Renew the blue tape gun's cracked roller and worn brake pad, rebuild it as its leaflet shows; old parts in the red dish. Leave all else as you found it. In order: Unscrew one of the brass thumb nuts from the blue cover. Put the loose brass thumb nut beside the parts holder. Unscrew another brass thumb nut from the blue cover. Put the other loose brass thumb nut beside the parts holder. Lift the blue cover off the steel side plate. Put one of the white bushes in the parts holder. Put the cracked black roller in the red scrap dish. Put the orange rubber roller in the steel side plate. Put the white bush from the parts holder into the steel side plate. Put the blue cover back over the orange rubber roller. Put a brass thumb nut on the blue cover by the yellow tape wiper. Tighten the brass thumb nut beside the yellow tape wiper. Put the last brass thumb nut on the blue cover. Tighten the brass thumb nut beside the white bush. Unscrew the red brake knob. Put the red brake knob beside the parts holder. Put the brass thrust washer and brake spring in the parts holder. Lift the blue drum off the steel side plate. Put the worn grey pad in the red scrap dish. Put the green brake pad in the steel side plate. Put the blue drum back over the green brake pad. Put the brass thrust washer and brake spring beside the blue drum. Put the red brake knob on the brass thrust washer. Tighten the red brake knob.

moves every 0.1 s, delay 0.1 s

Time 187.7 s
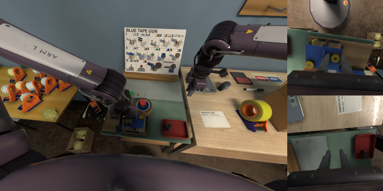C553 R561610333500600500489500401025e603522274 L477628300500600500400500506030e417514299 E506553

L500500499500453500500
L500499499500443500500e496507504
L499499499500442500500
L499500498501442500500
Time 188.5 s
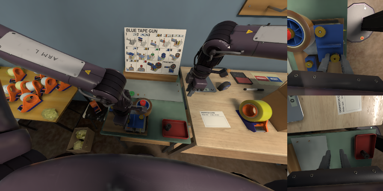C553 R561610333501600500489500401025e603522274 L477628300500600500486500401030e414520301 E506553

L500500499500442500500
L500499499500441500500
L499499499500441500500e497507502
L499500499501442500500
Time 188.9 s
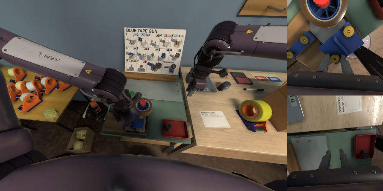C553 R561610333500600500489500401025e603522274 L477628300500600500569500428030e412524303 E506553

L499500499501442500500
L500500499500441500500e498508503
L500499499500441500500
L500499499500442500500e499506502
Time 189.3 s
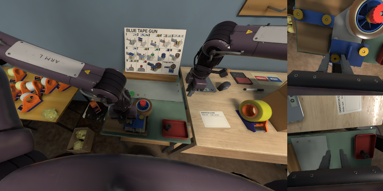C553 R561611333501600500489500401025e603522274 L477628300500600500600500509030e410527304 E506553

L500500499500442500500
L500500499500441500500e499506502
L500499499500441500500
L499499499500442500500
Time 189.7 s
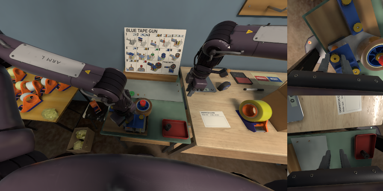C553 R561610333501600500489500401025e603522274 L477628300500600500555500583030e410530304 E506553

L499500499500442500500e498506502
L500500498500441500500
L500500499500441500500
L500499499500442500500e498507502
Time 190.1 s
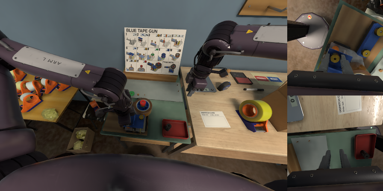C553 R561610333501600500489500401025e603522274 L477628300500600500469500595030e409533305 E506553

L499499499500446500484
L500500499500466500500
L500500499
hold
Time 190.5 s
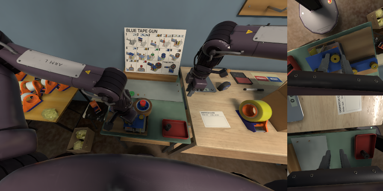C553 R561611333501600500489500401025e603522274 L477628300500600500413500550030e408536306 E506553

L499499498500500500500
Le500497499
hold
hold
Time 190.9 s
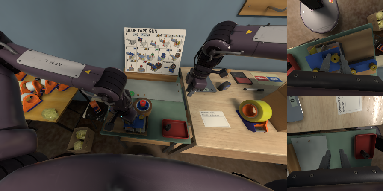C553 R561611333501600500489500401025e603522274 L477628300500600500413500549023e408535306 E506553

hold
L500499499500525500500
L500499499500550500500e501496500
L500499499500558500500
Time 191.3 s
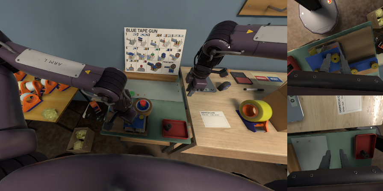C553 R561610333500600500489500401025e603522274 L477628300500600500421500562023e408535306 E506553

L500499499500558500500e502494499
L500499499500559500500
L500499499500559500500e501493498
L500499499500559500500
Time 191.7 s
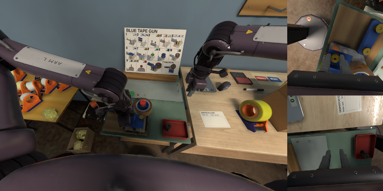C553 R561611333501600500489500401025e603522274 L477628300500600500499500600023e409533305 E506553

L500499499500558500500e502492498
L500499499500558500500
L500499499500559500500
L500499499500559500500e502493498
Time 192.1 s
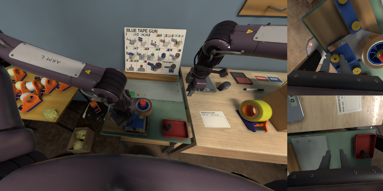C553 R561610333501600500489500401025e603522274 L477628300500600500577500564023e410529304 E506553

L500499499500558500500
L500499499500558500500e503492498
L500499499500559500500
L500499499500559500500
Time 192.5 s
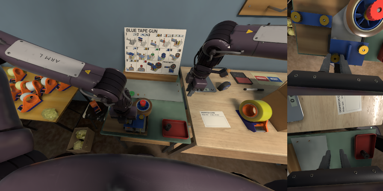C553 R561610333501600500489500401025e603522274 L477628300500600500598500479023e411526303 E506553

L500499499500558500500e504492498
L500499499500558500500
L500499499500559500500
L500499499500559500500e504492497
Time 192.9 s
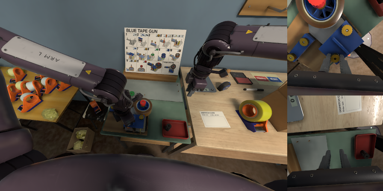C553 R561611333501600500489500401025e603522274 L477629300500600500545500411023e413523302 E506553

L500499499500558500500
L500499499500558500500e505492497
L500499499500559500500
L500499499500559500500
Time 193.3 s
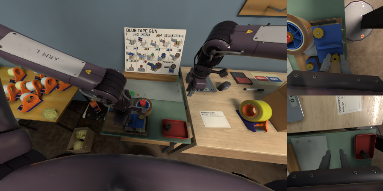C553 R561610333501600500489500401025e603522274 L477628300500600500458500409023e414519301 E506553

L500499499500559500500e506491497
L500499499500559500500
L500499498500554500515
L500499498500533500507
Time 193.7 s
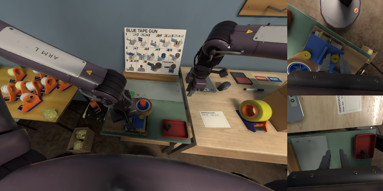C553 R561610333501600500489500401025e603522274 L477629300500600500403500477023e417516300 E506553

L500499498500512500500
hold
L499499499500495500500e501499500
L499500500500474500500e499502501
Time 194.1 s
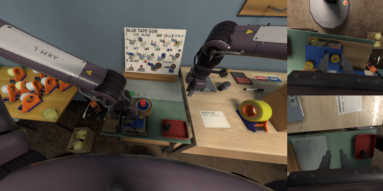C553 R561610333501600500489500401025e603522274 L477628300500600500400500507030e417515299 E506553

L500500500500453500500
L500500499500444500500
L499500499500442500500e495509504
L499500499500441500500
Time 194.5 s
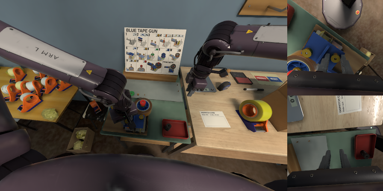C553 R561610333500600500489500401025e603522274 L477628300500600500414500450030e416517300 E506553

L499499499501441500500
L500499499501442500500e496508504
L500500498500442500500
L500500499500441500500e497507503
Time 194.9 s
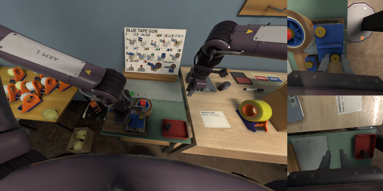C553 R561610333501600500489500401025e603522274 L477628300500600500486500401030e414521302 E506553

L500499499500441500500
L500499499500442500500
L499500499500442500500e497507503
L499500499500442500500
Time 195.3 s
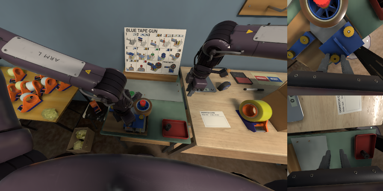C553 R561610333500600500489500401025e603522274 L477628300500600500569500427030e412524303 E506553

L499499499500442500500
L500499499500441500500e498507502
L500500499500441500500
L500500499500442500500
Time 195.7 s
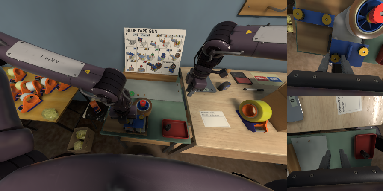C553 R561611333501600500489500401025e603522274 L477628300500600500600500508030e410527304 E506553

L500499499500442501500e500506503
L499499499500441501500
L500500499500441500500e499506502
L500500499500441500500
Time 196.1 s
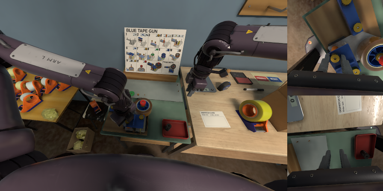C553 R561610333501600500489500401025e603522274 L477628300500600500556500583030e410531305 E506553

L500500498500442500500
L500499499500442500500e499505501
L499499499500441500500
L500499499500441500500
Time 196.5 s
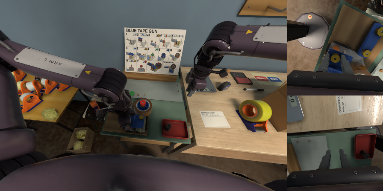C553 R561611333501600500489500401025e603522274 L477628300500600500470500595030e409533305 E506553

L500500499500446500484e499506502
L499500499500467500500
L500500499500489500500
L500499499500498500500
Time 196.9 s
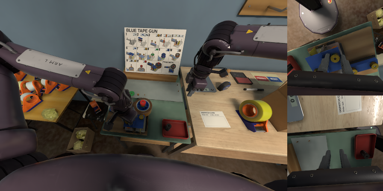C553 R561610333501600500489500401025e603522274 L477628300500600500414500550030e408535306 E506553

hold
hold
hold
hold
L500499498500525500500
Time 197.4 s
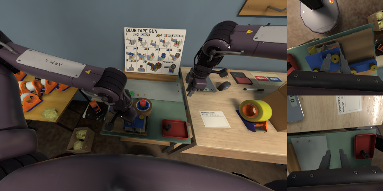C553 R561610333501600500489500401025e603522274 L477628300500600500413500549023e408535306 E506553

L500499498500550500500e501496500
L500499498500558500500
L499499499500559500500e502492498
L499499499500559500500
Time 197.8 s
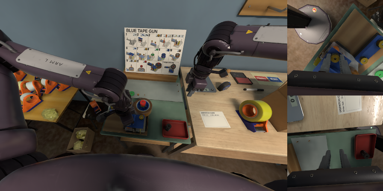C553 R561611333501600500489500401025e603522274 L477629300500600500466500594023e409534306 E506553

L500499499500558500500
L500499499500558500490e502494499
L500499499500558500500
L500499499500558500500e502492498
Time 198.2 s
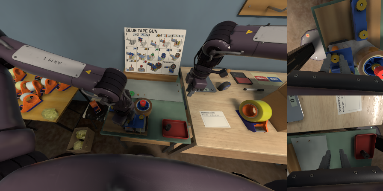C553 R561610333501600500489500401025e603522274 L477629300500600500552500585022e410531305 E506553

L500499499500559500500
L500499499500559500500e502494499
L500499499500559499500e502492497
L500499499500559499500
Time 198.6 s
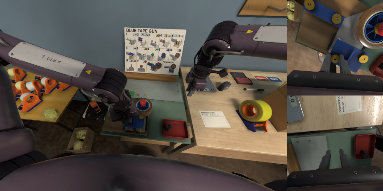C553 R561610333501600500489500401025e603522274 L477629300500600500599500513022e411528304 E506553

L500499499500558500500
L500499499500558500500e503493498
L500499499500559499500
L500499499500559499500e503492497
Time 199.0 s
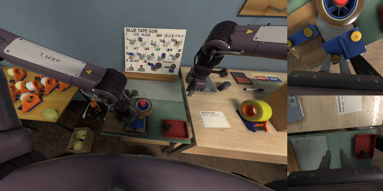C553 R561610333501600500489500401025e603522274 L477629300500600500572500430022e412525303 E506553

L500499499500558500500
L500499499500559500500
L499499499500559500500e503493497
L499499499500558500500
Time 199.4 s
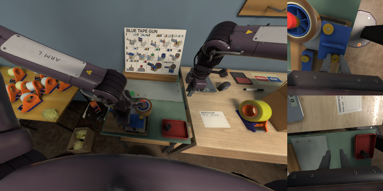C553 R561611333501600500489500401025e603522274 L477629300500600500490500401022e414522302 E506553

L499499499500558500500e504491496
L500499499500559500500
L500499499500559500500
L500499499500558500500e505492497
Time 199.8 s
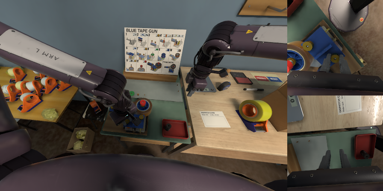C553 R561610333501600500489500401025e603522274 L477629300500600500416500446022e415518300 E506553

L500499499500554500515
L500499499500534500508
L500499499500512500500
hold
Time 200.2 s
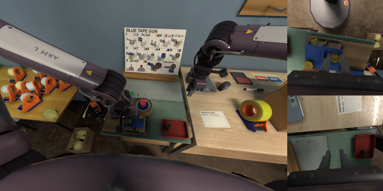C553 R561610333501600500489500401025e603522274 L477629300500600500400500506022e417515299 E506553

hold
hold
L499500499500496500500
L499500499500475500500e499503502
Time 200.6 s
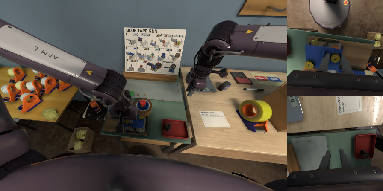C553 R561610333500600500489500401025e603522274 L477629300500600500400500506030e417515299 E506553

L499500499500453500500
L500499499500444500500
L499499499500443500500e496508503
L499500499500442500500
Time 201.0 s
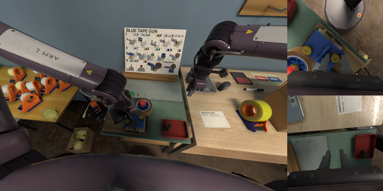C553 R561611333501600500489500401025e603522274 L477629300500600500419500441030e416517300 E506553

L500500498500442500500
L500499499501442500500e497508504
L499500499501443500500
L500500499500443500500e497507503
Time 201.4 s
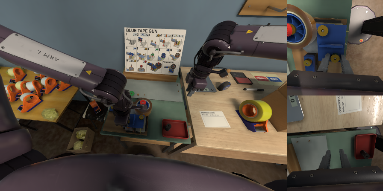C553 R561611333500600500489500401025e603522274 L477629300500600500495500400030e414521302 E506553

L500500499500442500500
L500499499500442500500
L499499499500443500500e496507502
L500500499500443500500
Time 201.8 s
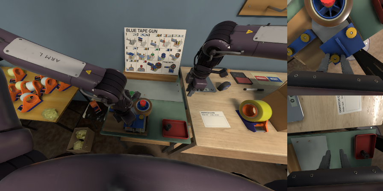C553 R561610333500600500489500401025e603522274 L477629300500600500574500433030e412524303 E506553

L500500499500442500500
L500499499500442500500e498506502
L499499499501442500500
L499500498500443500500
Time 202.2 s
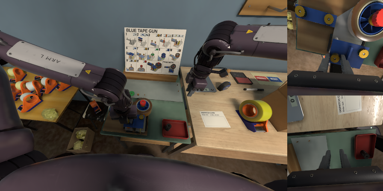C553 R561610333501600500489500401025e603522274 L477629300500600500599500515030e411527304 E506553

L500500498500443500500e499507503
L500499499500442500500
L500499499500442500500
L499500499500442500500e499507502
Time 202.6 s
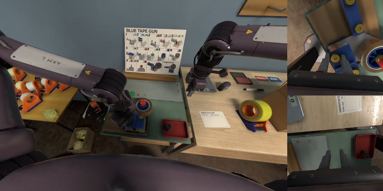C553 R561611333501600500489500401025e603522274 L477629300500600500551500586030e410531305 E506553

L500500499500443500500
L500499499500443500500e499504501
L499500499500442500500
L500500499500442500500
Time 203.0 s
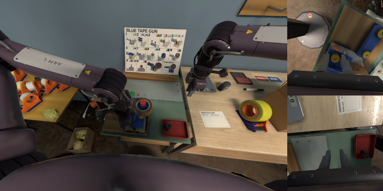C553 R561610333501600500489500401025e603522274 L477629300500600500466500594030e409533305 E506553

L500499499500447500484e499505502
L499499499500467500500
hold
hold
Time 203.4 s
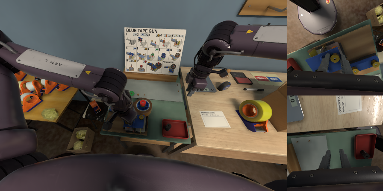C553 R561610333501600500489500401025e603522274 L477629300500600500417500556030e408535306 E506553

hold
hold
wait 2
L500500499500524500500
L500500499500549500500e501495499
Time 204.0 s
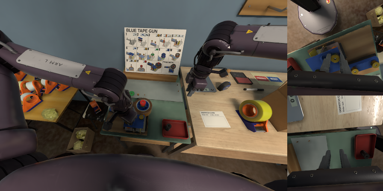C553 R561610333501600500489500401025e603522274 L477629300500600500420500560023e408535306 E506553

L500500499500557500500
L500500499500558500500
L500500499500558500500e502493499
L500500499500557500500
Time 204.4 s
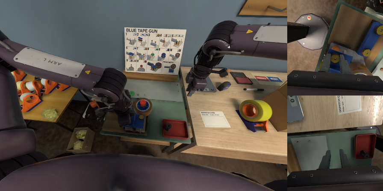C553 R561610333501600500489500401025e603522274 L477629300500600500495500600023e409533305 E506553

L500500499500557500500
L500500499500558500500e503494499
L500500499500558500500
L500500499500557500500
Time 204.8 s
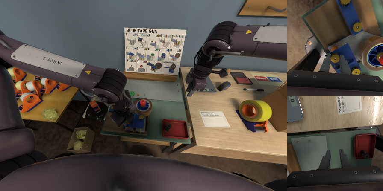C553 R561611333501600500489500401025e603522274 L477629300500600500574500567023e410530305 E506553

L500500498500557500500e504493498
L500500498500558500500
L500500498500558500500
L500500498500558500500e504493499
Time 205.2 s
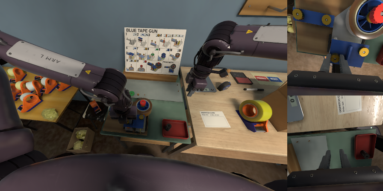C553 R561610333501600500489500401025e603522274 L477629300500600500599500486023e411527304 E506553

L500500498500558500500
L500500498500558500500e504492498
L500500499500558500500
L500500499500557500500
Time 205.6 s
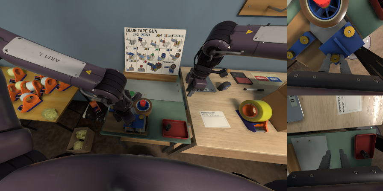C553 R561610333501600500489500401025e603522274 L477629300500600500551500414023e412524303 E506553

L499500499500557500500e504492498
L499500499500558500500
L499499499500558500500
L500500499500558500500e505492498
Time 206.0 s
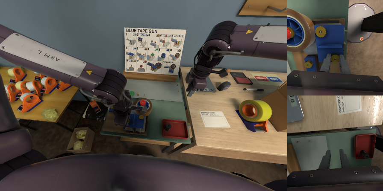C553 R561611333500600500489500401025e603522274 L477629300500600500467500406022e414520302 E506553

L500500499500559499500
L500499499500559499500
L500499499501560500500e507490496
L500499499501556500500
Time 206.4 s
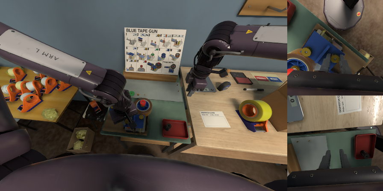C553 R561610333501600500489500401025e603522274 L477629300500600500406500465024e415517300 E506553

L500498499500535500500
L500496499
hold
hold
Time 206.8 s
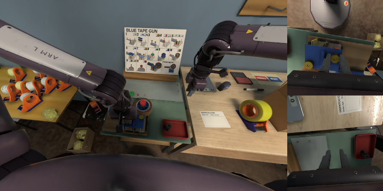C553 R561610333501600500489500401025e603522274 L477629300500600500400500505023e417515299 E506553

L500496500501502500514
L500496500501502500509
hold
L500497499
hold
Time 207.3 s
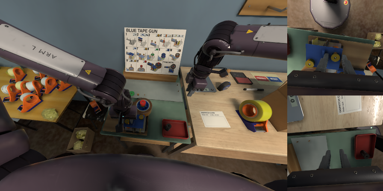C553 R561610333500600500489500401025e603522274 L477628300500600500400500506037e417514299 E506553

hold
hold
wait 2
L499493498
L500485500500499500509
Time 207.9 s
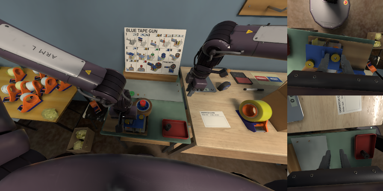C553 R561610333501600500489500401025e603522274 L477628300500600500400500507032e417514299 E506553

L503474504500498500500
L508468511500496500500
L517474523500490500500e512490497
L526486534500485500500
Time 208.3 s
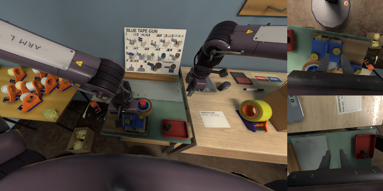C553 R561610333501600500489500401025e603522274 L479618303500600500400500503032e414510294 E506553

L532495541500484500500
L532499542500483500500
L526501536500485500500
L520504526500489500500
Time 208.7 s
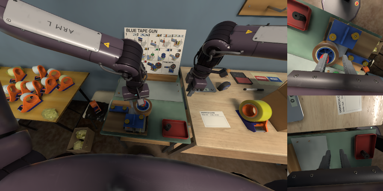C553 R561611333501600500489500401025e603522274 L492614319500600500402500479041e427510299 E506553

L510509514501494499500
L503512505501498499500
L499508500
hold
